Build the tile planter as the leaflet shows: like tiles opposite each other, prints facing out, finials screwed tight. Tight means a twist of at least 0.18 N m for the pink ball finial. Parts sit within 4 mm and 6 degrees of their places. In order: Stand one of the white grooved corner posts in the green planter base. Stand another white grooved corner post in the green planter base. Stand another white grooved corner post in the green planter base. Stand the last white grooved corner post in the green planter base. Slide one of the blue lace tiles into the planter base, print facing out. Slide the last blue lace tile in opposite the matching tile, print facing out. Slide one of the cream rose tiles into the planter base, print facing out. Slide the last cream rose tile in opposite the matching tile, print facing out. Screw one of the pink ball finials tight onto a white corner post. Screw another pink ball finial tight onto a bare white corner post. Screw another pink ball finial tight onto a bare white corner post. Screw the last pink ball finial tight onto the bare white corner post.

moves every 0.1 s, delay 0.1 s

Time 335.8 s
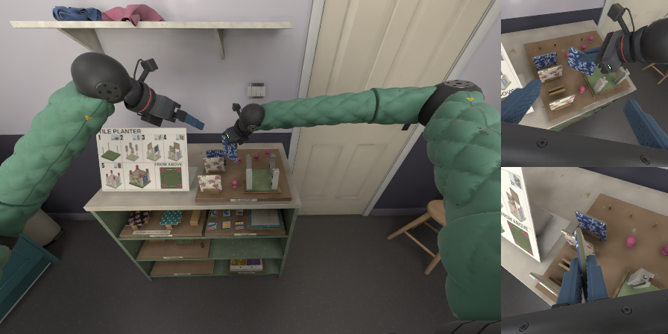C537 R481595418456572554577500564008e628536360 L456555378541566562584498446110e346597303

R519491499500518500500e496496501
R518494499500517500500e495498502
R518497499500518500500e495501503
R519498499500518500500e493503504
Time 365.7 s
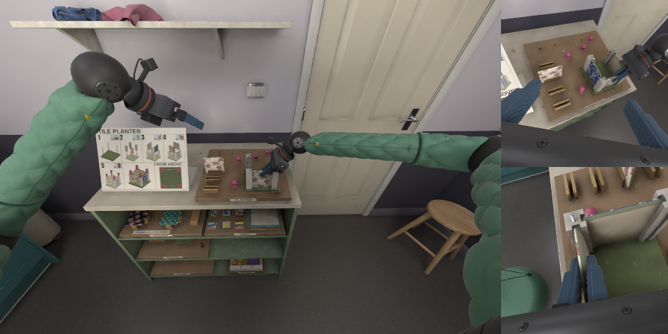C537 R514626402432574500499499600008e659561338 L456555378541566562584498446110e345597303

hold
R500500499500500500536
hold
hold
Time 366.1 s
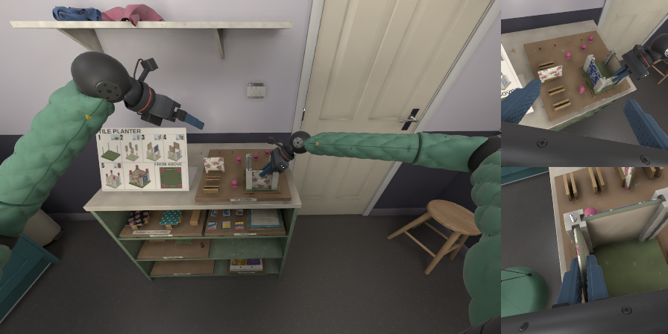C537 R515626402432574499499500600026e659561338 L456555378541566562584498446110e346597303

hold
hold
hold
R501494498
R504486498
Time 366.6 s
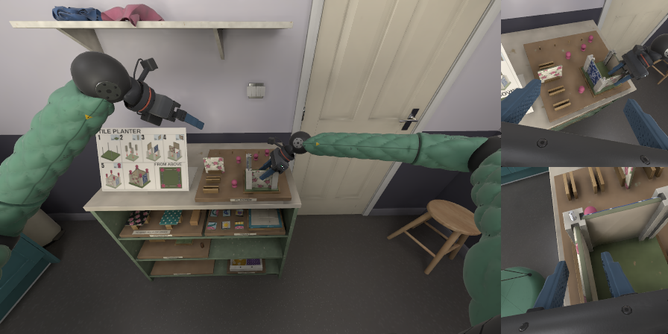C537 R515626402432574499499500600044e659561338 L456555378541566562584498446110e345597303

R505476501500500498500
R501466504500500496500e493484508
R488467509500500493500
R470475515500500489500
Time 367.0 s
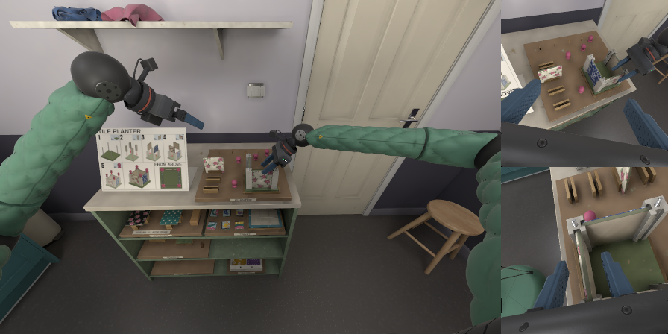C537 R514614404437577500499500600044e657554340 L456554378541566562584498446110e345597303

R458485520500500486500
R455488521500499485500
R457491520500499485500e438478541
R457495519501500485500e432478539
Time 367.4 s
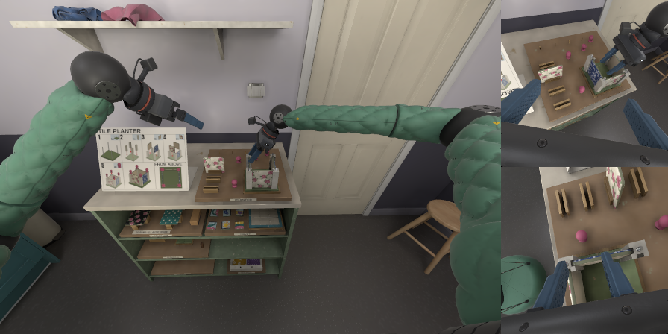C538 R499609412452588498498501600044e634544358 L456555378541566562584498446110e346597303

R457500519501500485500e429482535
R457504519501499485500
R457508520501499485500
R457511520501500485500
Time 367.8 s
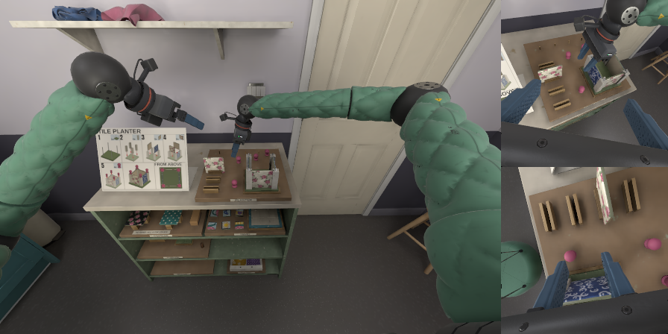C538 R480611421474596499497501600044e604537371 L456555378541566562584498446110e346597303

R459513519501500486500
R462513518501500487500
R470511515501500489500
R480508509501500493500
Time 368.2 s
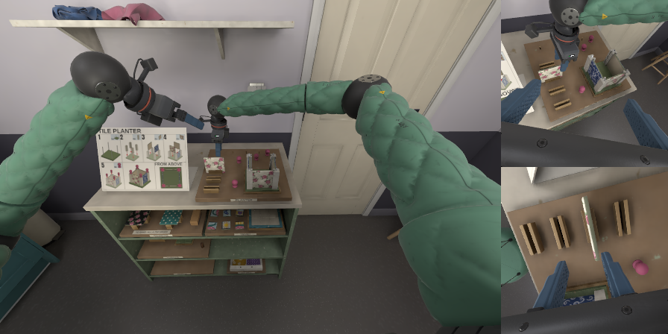C538 R462617430495600499497501600044e575536376 L456555377541566562584498446110e347597303

R490504505501500496500
hold
hold
hold
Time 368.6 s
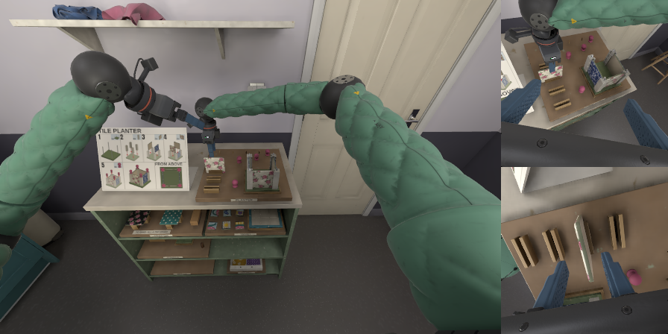C538 R458619432500600500497500600044e570536376 L457555377541566562584498446110e347597303

hold
R500499499
hold
R503499500
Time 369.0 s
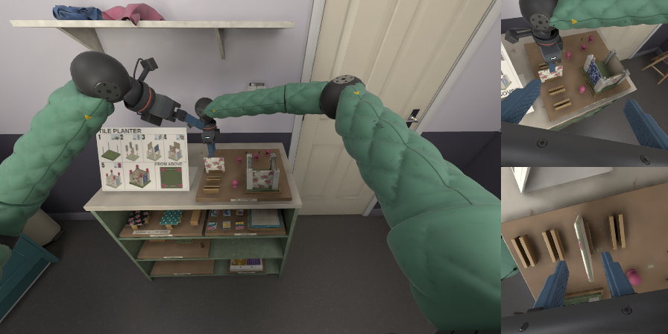C538 R458619432500600500497500600044e569536377 L457555377542566562584498446110e347597303

hold
hold
R501499499
Re490504501
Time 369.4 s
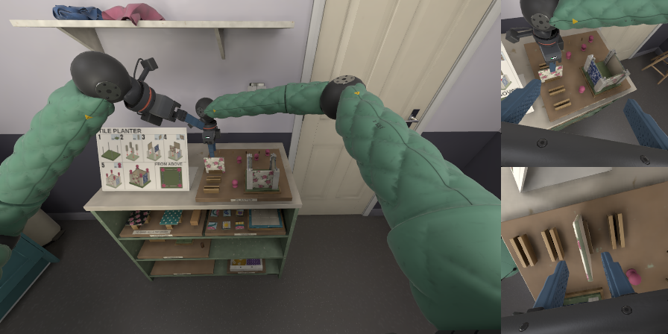C538 R458619432500600500497500600044e570536377 L457555377541566562584498446110e347597303

hold
hold
R502505498
R502512498
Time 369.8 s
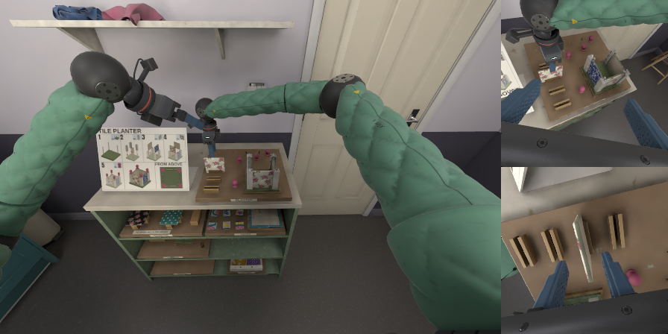C538 R458620432500600500497500600044e569536377 L457555377542566562584498446110e347597303

R502518499
R501519499
R501516499
R501510499
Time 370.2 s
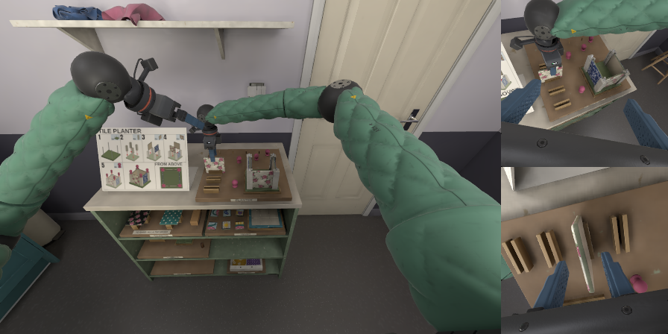C538 R458628432500600500497500600044e569540377 L457555377541566562584498446110e347597303

R501504499
hold
R502499499
hold
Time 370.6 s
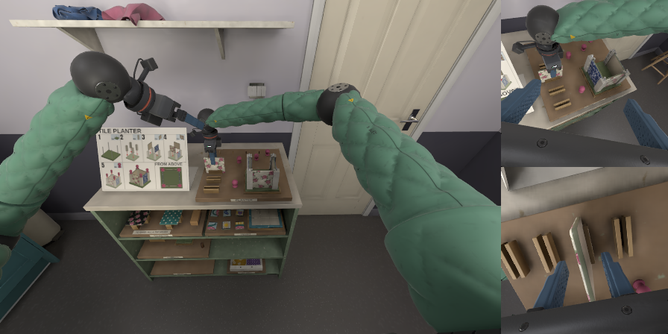C538 R458630432500600500497500600044e569541377 L457555377541566562584498446110e347597303

hold
hold
R501498499500500500460
R501498499500500500460
R501498499500500500460
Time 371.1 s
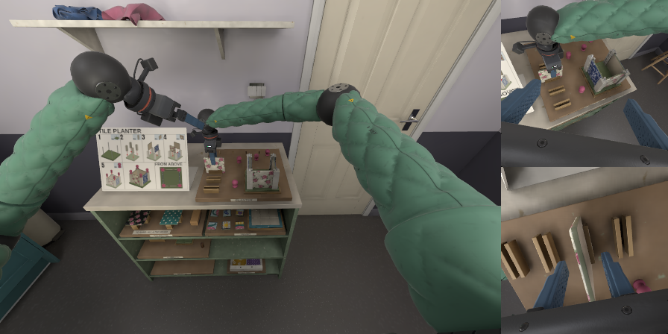C538 R458630432500600500497500600035e569541377 L457555377541566562584498446110e347597303

R501498499500500500465
hold
hold
R501493499
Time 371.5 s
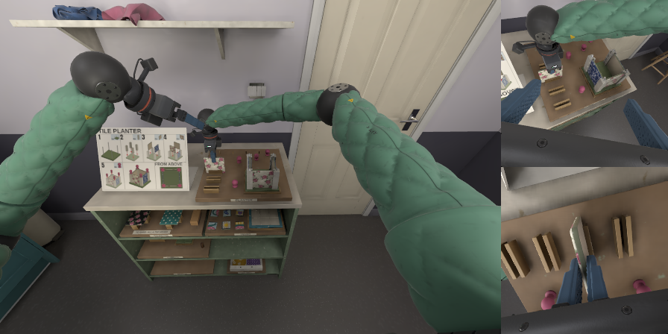C538 R458630432500600500497500600008e568541377 L457555377541566562584498446110e347597303

R501485499
R502471499
R503458498500502500500
R508453498501510500500
